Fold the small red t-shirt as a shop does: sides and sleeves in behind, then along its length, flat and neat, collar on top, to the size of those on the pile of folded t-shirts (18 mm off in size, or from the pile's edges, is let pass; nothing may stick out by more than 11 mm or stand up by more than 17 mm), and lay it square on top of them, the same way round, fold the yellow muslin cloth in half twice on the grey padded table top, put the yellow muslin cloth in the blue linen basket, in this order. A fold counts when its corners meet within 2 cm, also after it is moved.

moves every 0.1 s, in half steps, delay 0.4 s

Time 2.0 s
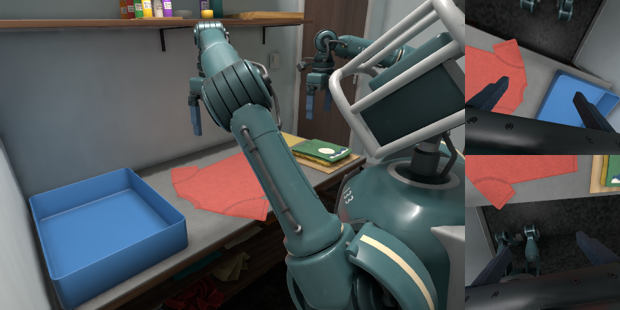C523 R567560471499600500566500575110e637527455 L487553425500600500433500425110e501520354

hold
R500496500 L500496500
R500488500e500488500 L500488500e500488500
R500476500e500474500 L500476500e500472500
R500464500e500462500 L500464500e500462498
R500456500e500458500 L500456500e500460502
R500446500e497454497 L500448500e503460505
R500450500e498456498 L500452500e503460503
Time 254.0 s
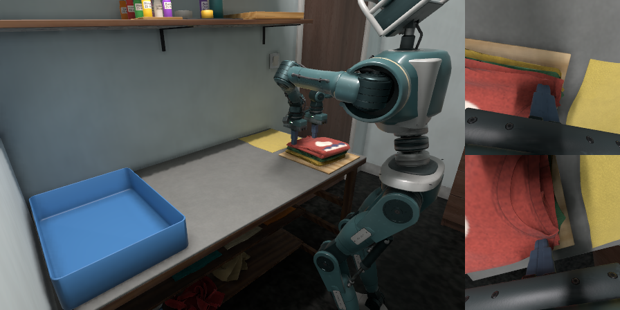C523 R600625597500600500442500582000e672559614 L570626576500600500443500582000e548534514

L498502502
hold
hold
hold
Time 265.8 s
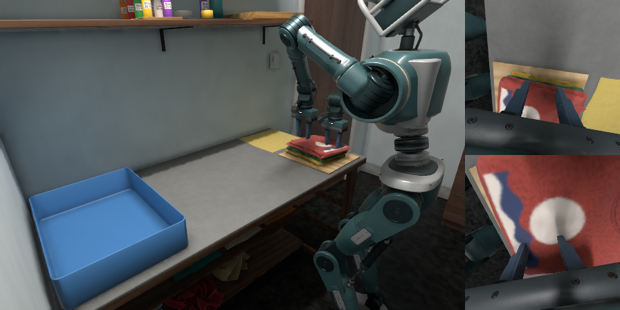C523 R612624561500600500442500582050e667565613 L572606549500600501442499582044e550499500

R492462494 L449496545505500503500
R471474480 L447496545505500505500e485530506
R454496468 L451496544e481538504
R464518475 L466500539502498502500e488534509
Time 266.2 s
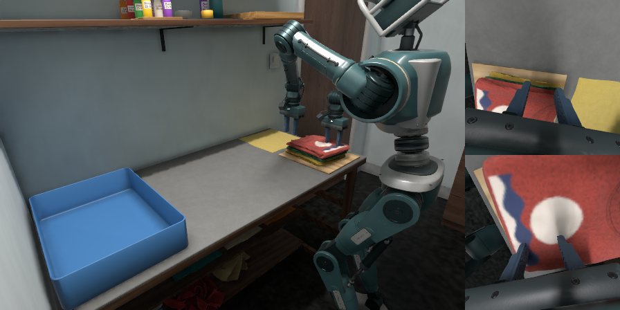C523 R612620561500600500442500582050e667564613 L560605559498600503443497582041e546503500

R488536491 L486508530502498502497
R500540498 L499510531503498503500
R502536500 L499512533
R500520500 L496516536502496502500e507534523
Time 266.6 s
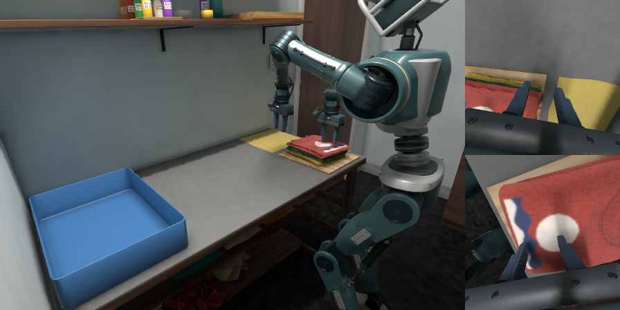C523 R605616556500600500442500582050e658563612 L549604568496600505442494582041e543510501

L495516540e503546522
R500486500 L495516542502496500500
R498470500 L495516540502496502497
R496462499 L496514538
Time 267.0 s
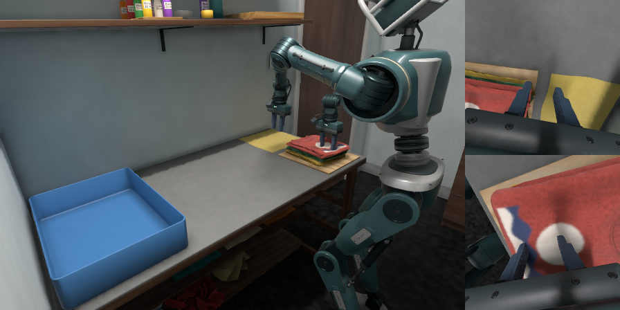C523 R605624555500600500442500582050e657567610 L548606575495600507441492581038e544515505

R490460494 L495514534502498502500
R471474480 L496512530e512534518
R456496467 L498508525500498502500e512534516
R466518475 L497506515
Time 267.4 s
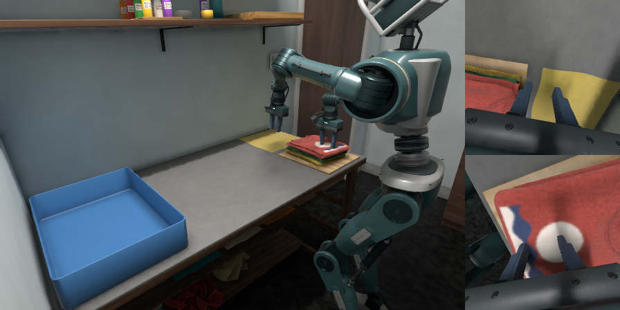C523 R604620555500600500442500582050e656566611 L547610584494600508439490579035e546524510

R486536491 L499502504
R498540498
R502536500
R500520500
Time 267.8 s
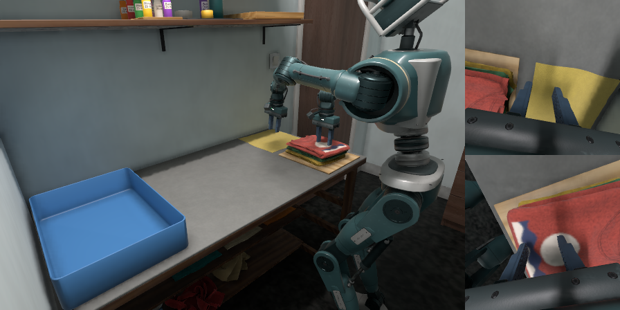C523 R598616550500600500442500581050e648565609 L547612590493599508438490578035e550531515

R500506500
R500486500
R500470500
R500458502
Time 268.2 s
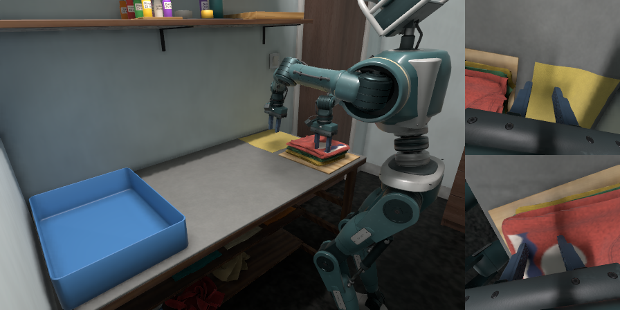C523 R597624550500600500442501582050e647569607 L547612590493599508438489578035e550532515

R501454504e494472510
R500470502
hold
R500500500
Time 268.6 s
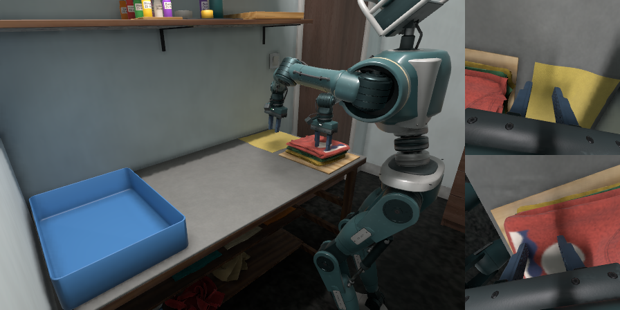C523 R597620550500600500442500582050e647568607 L547612590493599508438489578035e550532515

hold
R501500506
R500490529
R500478555502500502497
R501474569
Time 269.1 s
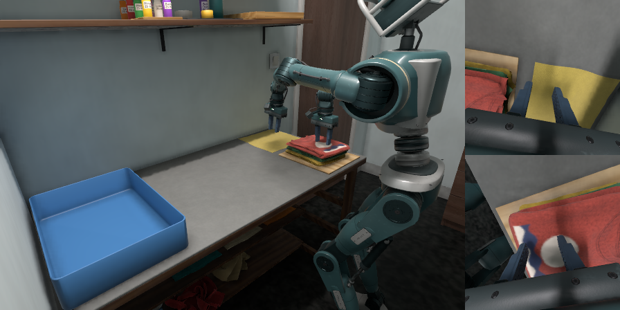C523 R597614550500600500442500582050e646564608 L547612590493599508438489578035e550532515

R502474571502500502500
R501476567
R501474567502500502500
R501474567
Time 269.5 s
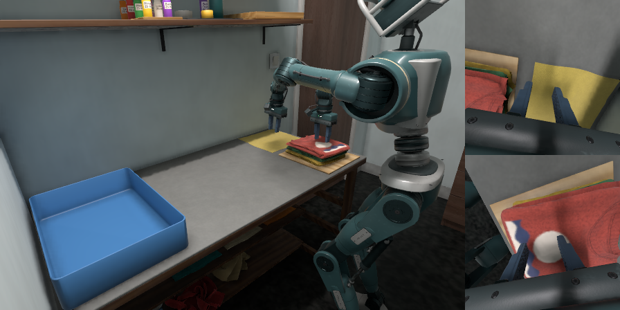C523 R597612557500600500442500582047e650562610 L547612590493599508438489578035e550532515

R501478567502502502497
R499490558502500502500
R497500550
R497506552502498502500
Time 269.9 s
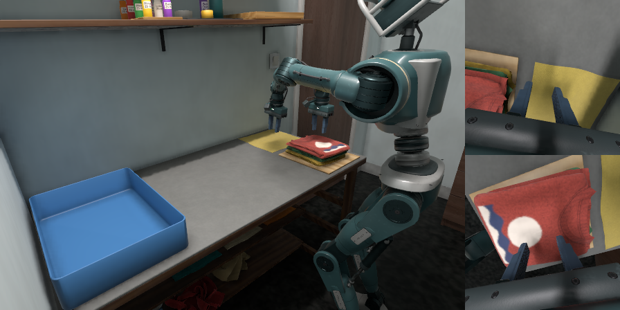C523 R598606572499600502442498581047e660556614 L547612590493599508438489578035e550532515

R497510558504498501496
R497512566504498501500
R496512571502498502500
R497512575502498502500
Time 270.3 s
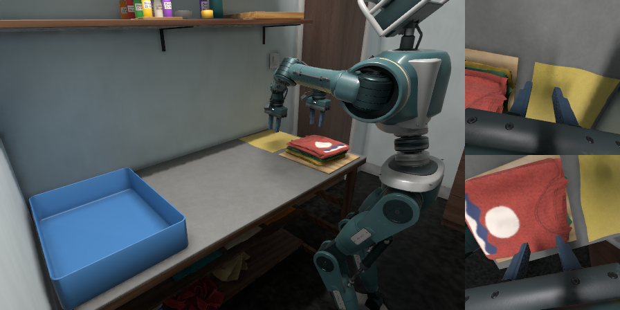C523 R597604585498600503442496581044e667554615 L547612590493599508438489578035e550532515

R497512575502496502497
R497512575503496503500
R496512573e504492501
R497510568504498501500
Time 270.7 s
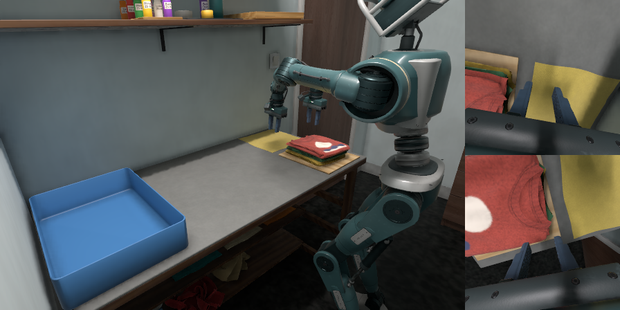C523 R596606599497600505441494580040e671553616 L547612590493599508438489578035e550532515

R495508561504498501497
R497508552502498502500
R498508544502498502500
R499504525
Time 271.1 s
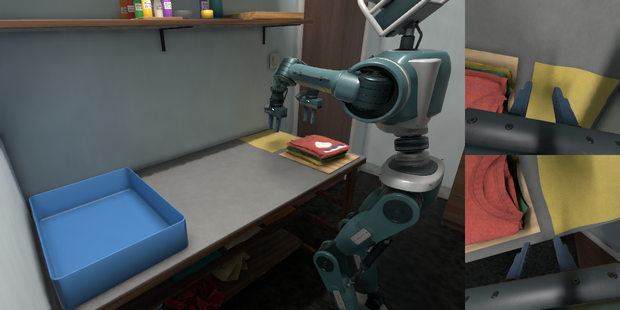C523 R595609615495600506439492579037e673553616 L547612590493599508438489578035e550532515

hold
hold
hold
L515504493500500498494
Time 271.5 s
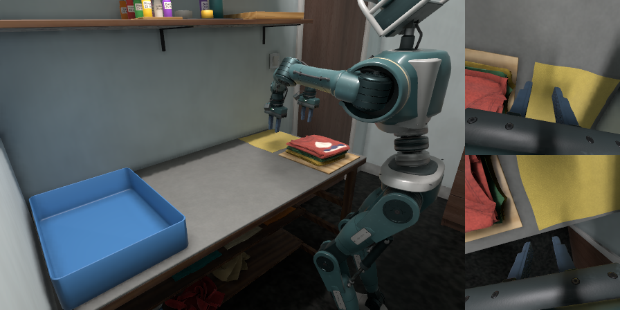C523 R594610627494599508438490578034e673553616 L547612590493599508438489578035e550532515

L529508485497502497486
L540510479495502497500
L546510475495502497487
L551512472495504495500
L553514472495504495495
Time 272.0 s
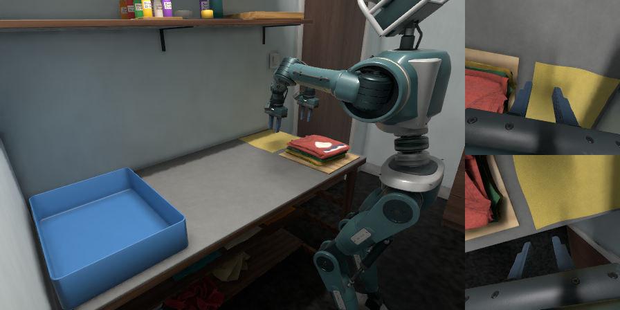C523 R594610628494599508438490578034e673553616 L548612590494599508438490578034e550532515

L551514472495504495500
L549512472495504495495
L542510478
L533510482497502497500
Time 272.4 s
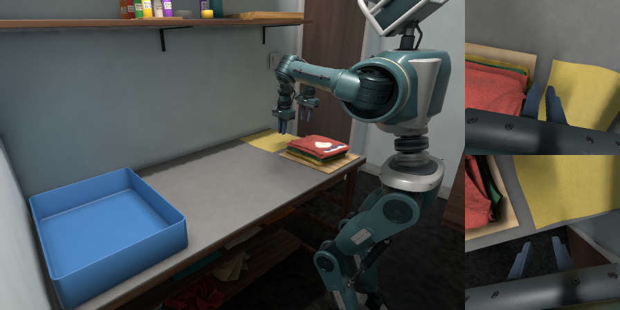C523 R594610628494599509438490578034e673553616 L558615584496600505440494580012e549529514

L518514490
L507520496
L502524500
L500526500
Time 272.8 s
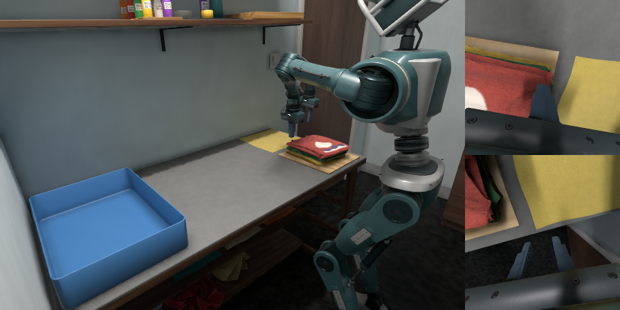C523 R594610628494599508438490578034e673553616 L568618579499600502441498581000e550528514

L500526500
L500522500
L500512500
L500504500
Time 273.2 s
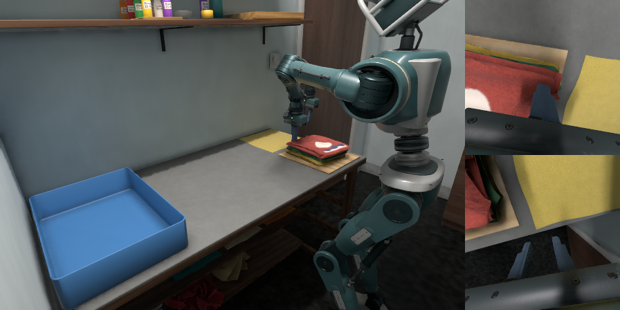C523 R594610628494599509438490578034e673553616 L570622577500600500442500581000e550530515

L498502500
L496502501
hold
L496502499
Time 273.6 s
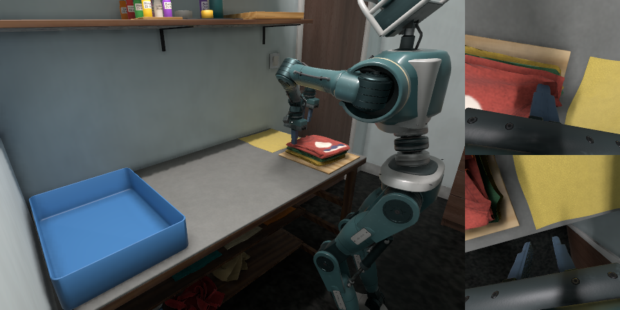C523 R594610628494599509438489578034e673553616 L570626577500600500442500581000e550533515

L494502499
hold
L496502501
L494500501
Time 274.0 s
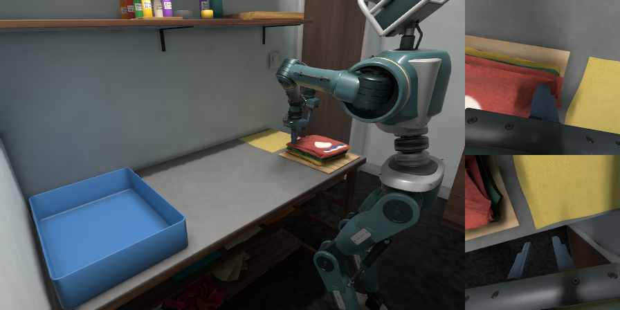C523 R594610628494599509438489578034e673553616 L570626577500600500442500582000e550533515

L494500499
hold
L496502501
L496502501
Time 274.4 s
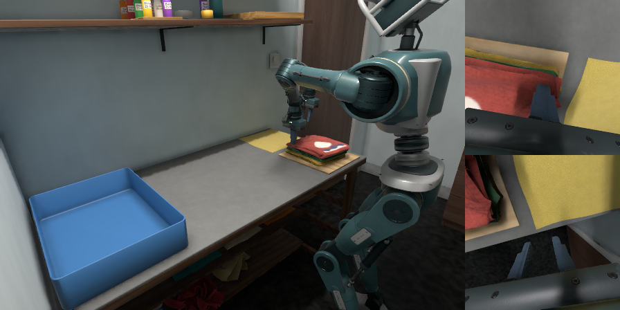C523 R594610628494599509438489578034e673553616 L569626577500600500442500581000e550533515

hold
L498498500
L498486500
L500470500
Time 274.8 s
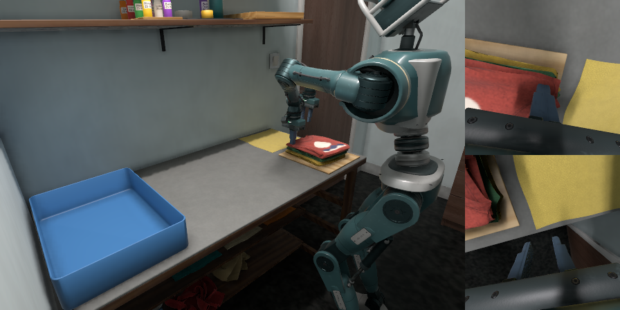C523 R594610628494599509438489578034e673553616 L568626577500600500442500582000e550533515

L500462500
L498464500500500500510
L487476507500498502508
L475486516502498502511
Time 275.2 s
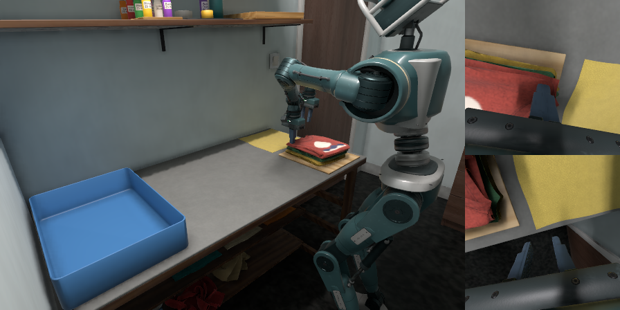C523 R594610628494599508438490578034e673553616 L568624577500600500442500581000e549532514

L464490523505498503500
L458490524505496503511
L453488527505496505500
L453488527505496505508
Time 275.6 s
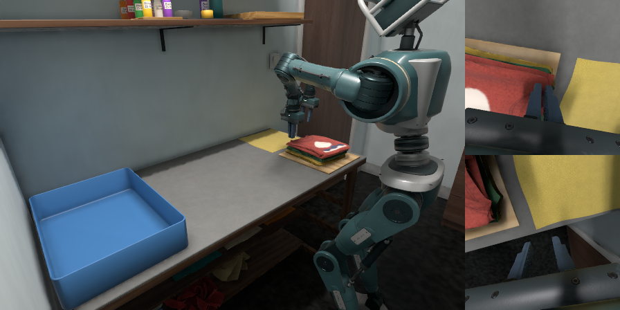C523 R594610628494599509438489578034e673553616 L566617578499600501441499581006e549528513

L453488527505496505500
L455490527505496503505
L462492523503498503500
L471492517503498503500
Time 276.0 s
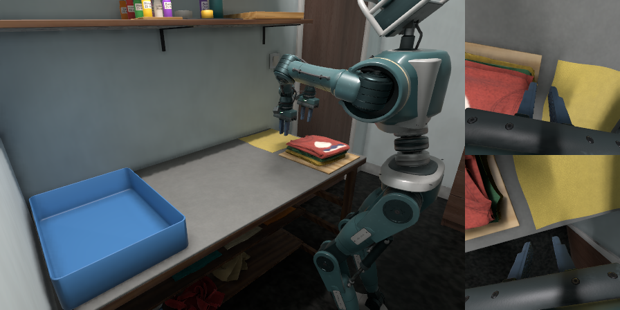C523 R594610628494599509438490578034e673553616 L557615584497600505439494579025e548529513

L484496510
hold
hold
hold
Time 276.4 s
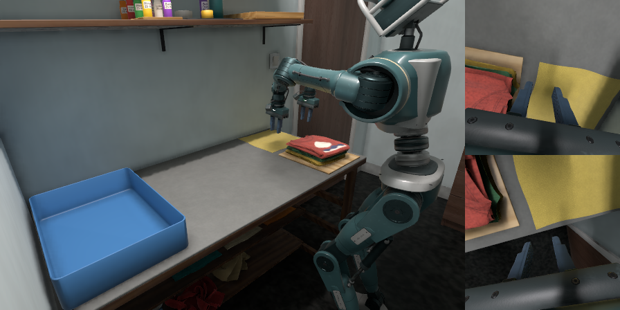C523 R594610628494599509438490578034e673553616 L548612589494600507438491578034e549532514

R498510500 L498510500
R498522500498500500500 L498520500
R498530500498500498500 L500528500498500498500
R498534500498500498500 L500532500e501536504
R498536498498500498500 L500538500498500498500
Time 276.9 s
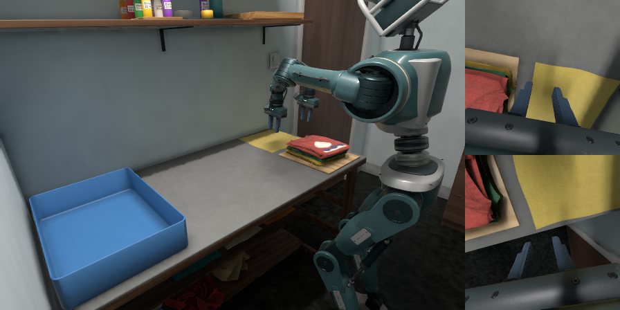C523 R594610628494599509438490578034e673553616 L547612590494599508438490577034e549533515

R498538500498500498500 L498540500498500498500
R498542500498500498500 L498542500498500498500
R498542500498500498500 L498542498498500498500
R498542500498500498500 L498540498
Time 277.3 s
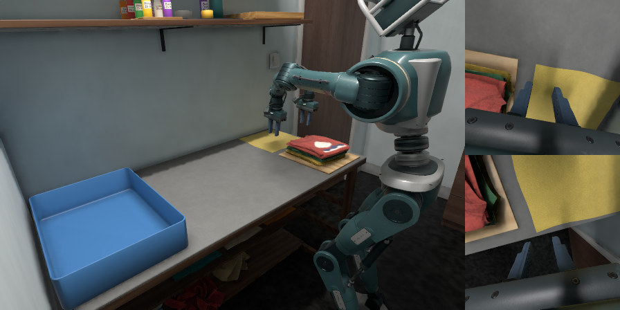C523 R594616628494600507438491578034e672555615 L546618590494600507438491578034e550538515

R498540500 L498538500498500498500
R498538500498500498500 L500538500e518542506
R498534500 L500536500498500498500
R500530500500500498500 L498530500
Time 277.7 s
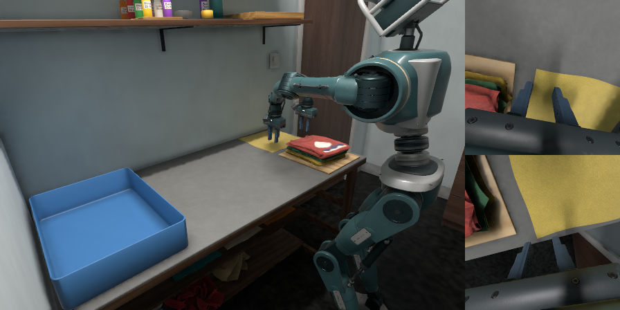C523 R593625628496600505438494578034e669559614 L546627590496600505437494578034e553546517

R500524500500500498500 L500524502
R500512500 L500514500
R500504500 L500504500500500500500
hold
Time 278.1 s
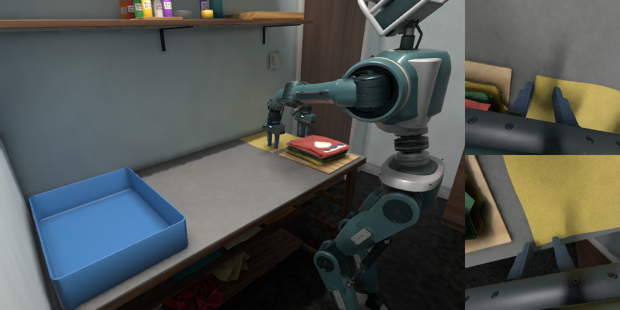C523 R593633629497600503438495578034e667562613 L546634590497600504437495578034e557554518

L500500500
hold
R500502500 L500502500
R500506500 L500506500
